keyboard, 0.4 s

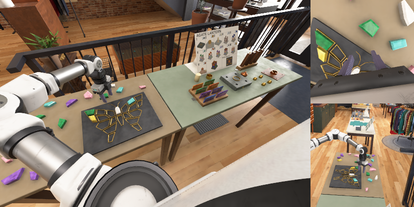R -286 515 488, 0 100 -1, 29 1 96, 53. Base. Camera 575, 0 76 65, 100 0 0

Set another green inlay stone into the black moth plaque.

> a41 f7 w46 q30
